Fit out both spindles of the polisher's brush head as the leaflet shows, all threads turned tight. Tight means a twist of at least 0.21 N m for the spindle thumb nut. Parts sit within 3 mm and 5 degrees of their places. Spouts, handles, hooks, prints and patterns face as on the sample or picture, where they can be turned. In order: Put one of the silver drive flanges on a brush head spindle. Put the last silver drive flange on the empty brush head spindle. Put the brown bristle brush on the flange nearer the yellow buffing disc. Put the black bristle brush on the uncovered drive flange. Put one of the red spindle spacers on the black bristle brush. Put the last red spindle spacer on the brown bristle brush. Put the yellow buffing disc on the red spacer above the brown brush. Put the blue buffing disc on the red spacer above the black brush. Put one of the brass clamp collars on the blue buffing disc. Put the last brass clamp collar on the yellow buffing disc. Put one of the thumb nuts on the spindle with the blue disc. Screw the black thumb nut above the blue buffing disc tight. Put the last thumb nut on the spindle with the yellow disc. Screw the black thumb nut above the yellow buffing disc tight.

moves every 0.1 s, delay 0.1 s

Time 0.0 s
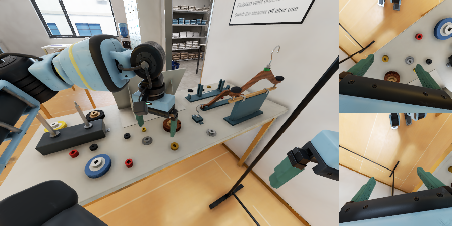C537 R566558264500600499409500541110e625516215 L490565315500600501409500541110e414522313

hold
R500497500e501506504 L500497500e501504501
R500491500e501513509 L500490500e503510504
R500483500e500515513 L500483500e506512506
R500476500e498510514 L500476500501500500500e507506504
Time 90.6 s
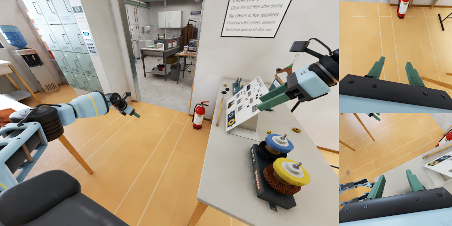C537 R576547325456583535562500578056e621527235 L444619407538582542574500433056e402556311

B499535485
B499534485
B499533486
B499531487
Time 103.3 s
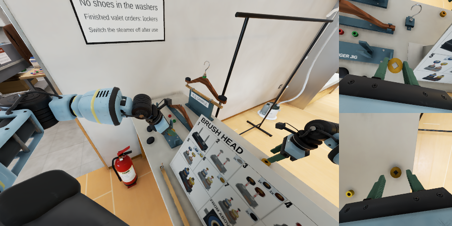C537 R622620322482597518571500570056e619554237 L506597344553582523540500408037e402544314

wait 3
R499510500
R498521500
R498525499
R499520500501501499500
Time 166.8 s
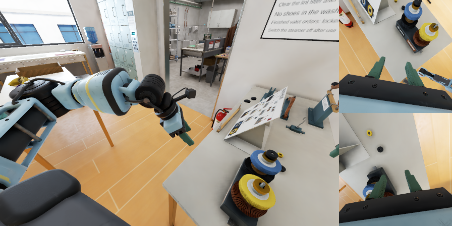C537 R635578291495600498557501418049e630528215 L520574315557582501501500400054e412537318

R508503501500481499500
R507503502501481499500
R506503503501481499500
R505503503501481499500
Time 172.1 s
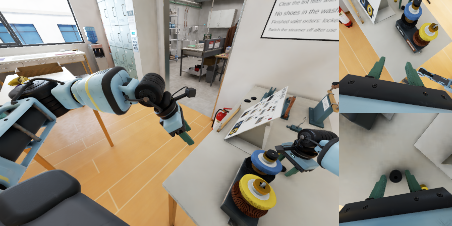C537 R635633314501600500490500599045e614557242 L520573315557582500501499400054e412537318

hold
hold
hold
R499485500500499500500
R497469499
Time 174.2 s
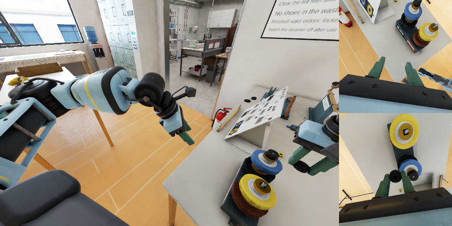C537 R590575286502600502428500570030e628525219 L520573315557582500501499400054e412537318

R458506495498485501500
R469505497499489501500
R481504498499494501500
R491502499500497501500
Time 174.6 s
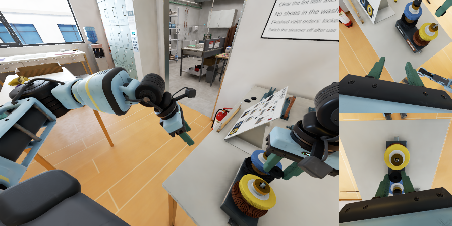C537 R573577284501600500415500553030e625525227 L520574315557582500501499400054e413537318

R497500500
hold
R500500500
hold
R500501499
R497503494
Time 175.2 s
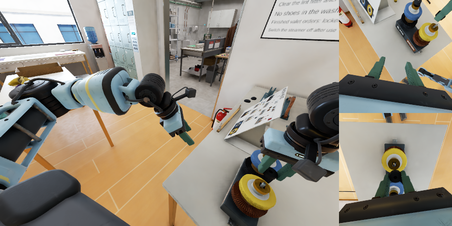C537 R570578283500600500414500550030e624525228 L520574315557582500501499400054e413537318

R494506490
R494507491
R497507495
R499507498
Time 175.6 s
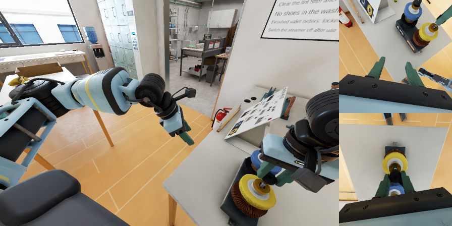C537 R568579281500600500414500550030e625526227 L520574315557582500501499400054e412537318

R500507499
R500506500
R500505500
R500503500
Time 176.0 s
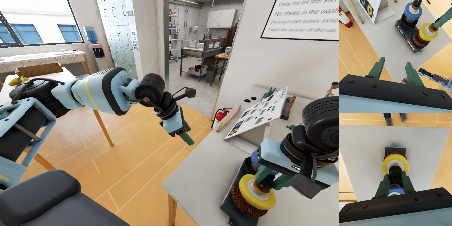C537 R568582280500600500414500550030e625528227 L520574315557582500501499400054e412537318

hold
hold
R500504500
R500506500
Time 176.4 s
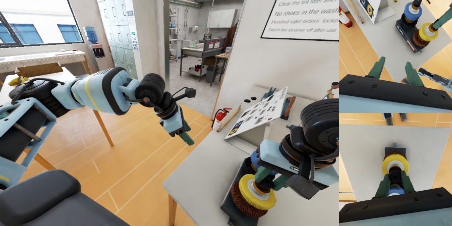C537 R568583280500600500414500550030e625528227 L520574315557582500501499400054e412537318

R500505500
hold
hold
R500501500500521500500e499494500
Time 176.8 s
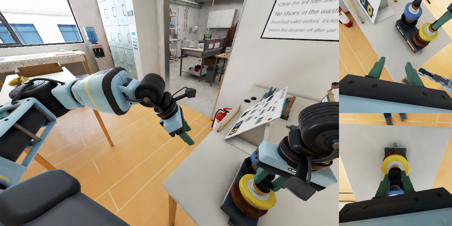C537 R568585280500600500414500550030e625529227 L520574315557582500501500400054e413537318

R500501500500542500500
R500501500500550500500
R500501500500550500500e499495499
R500501500500551501500 Le499498500
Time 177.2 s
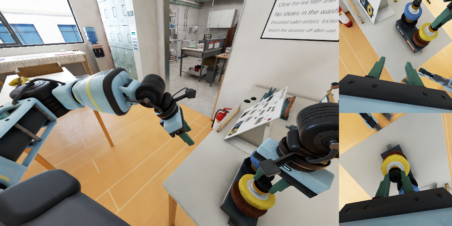C537 R568585280500600500455500589029e625528228 L521574315557582500501500400054e413537318

R500501500500551501500
R500501500500551501500
R500501500501551501500
R500501500501551501500e499494498
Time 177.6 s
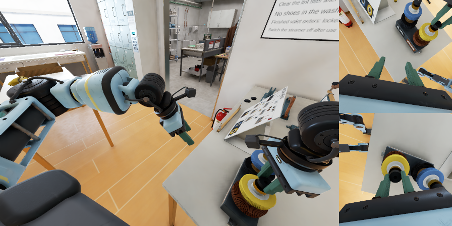C537 R568585279500600499520500598029e624524227 L520573315557582500501500400054e412536318

R500501500501551501500
R500501500501551501500
R500501500501551501500
R500501500500551501500e498493499
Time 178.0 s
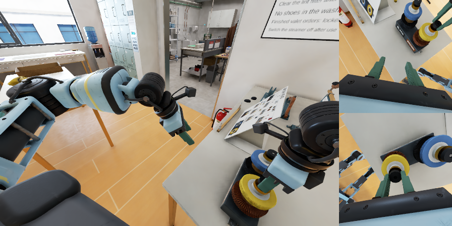C537 R568584279500600500587500550029e624522226 L520573315557582500501500400054e412536318

R500501500500551501500
R500501501500551500500
R500501501500551501500
R500501501501551501500e498491498
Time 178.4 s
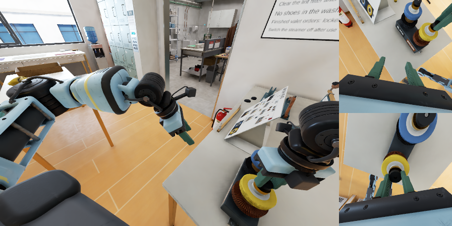C537 R567584279500600499597500477029e623519226 L520573315557582500501500400054e412536318

R500501501501551501500
R500501501500551501500
R500501501500551501500
R500501501501551501500e498492498
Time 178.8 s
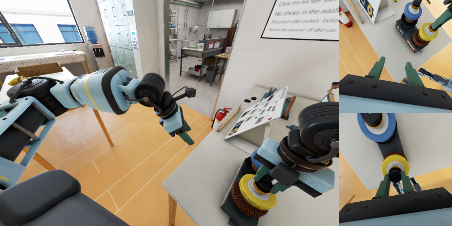C537 R567585279500600500555500417029e622516226 L520573315557582500501500400054e412536318

R500501501501551501500
R500501501501551501500
R500501501501548501500
R500501501501530501500
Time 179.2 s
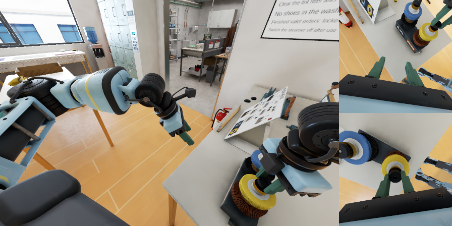C537 R567585279500600500484500401029e621513226 L520573315557582500501499400054e412536318

R500501501501511500500
hold
hold
R500500500500500500500
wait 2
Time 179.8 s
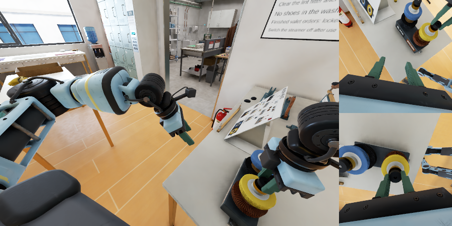C537 R567585279500600499465499406029e621513226 L520573315557582500501499400054e412536318

hold
R500500500500499500511
hold
R500500500500500500500
hold
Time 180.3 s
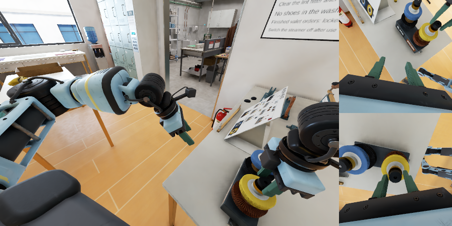C537 R567585279500600499466499406040e621513226 L520573315557582500501499400054e412536318

R500500500500499500500
R500500501501482500500
R500500501501460500500
R500500500500448500500
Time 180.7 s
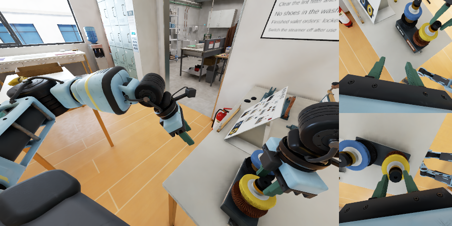C537 R567585280500600500484500401040e621513226 L520573315557582500501499400054e412536318

R501500499500446500500e502506500
R501500500500446500500
R500499500500446499500
R500500500500446499500
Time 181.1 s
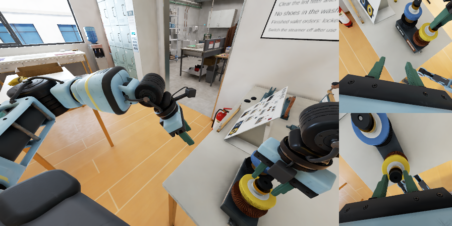C537 R568585280499600500551501414040e622517226 L520573315557582500501500400054e412536318

R500500500500446500500e501505501
R500500500500446500500
R500500500500445499500
R500501500500445499500
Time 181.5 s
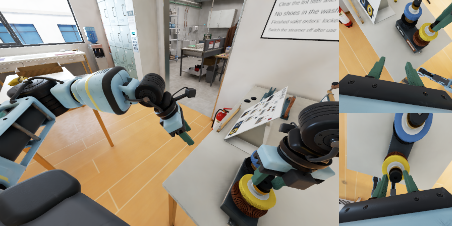C537 R568585280499600500599501487040e623520226 L520574315557582500501500400054e412536318

R500500500500446500500e501506501
R500500500500446500500
R500500500500446500500
R500501499500446499500e501506501
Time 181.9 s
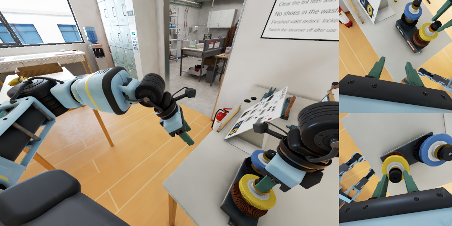C537 R567585280500600500578500563040e624523227 L520574315557582500501499400054e412536318

R500500500500446499500
R500500500500446500500e501504500
R500500500500445500500
R500500500500445499500
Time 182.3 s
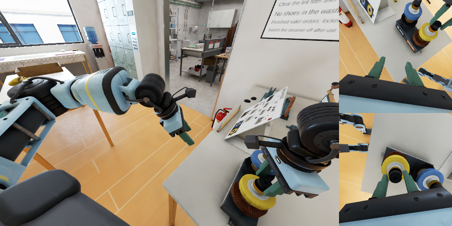C537 R568585280500600500509500600040e624526227 L520574315557582500501499400054e412536318

R500501500500446499500e500504501
R500500500500446500500
R500499500500446500500
R500500500500446499500e501503501
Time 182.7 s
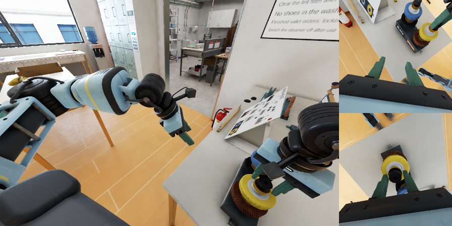C537 R568585279500600501434499575040e625528227 L520574315557582500501499400054e412536318

R500500500500446499500
R500500500500445499500
R500500500500447499500
R500500500500464500500e500501500
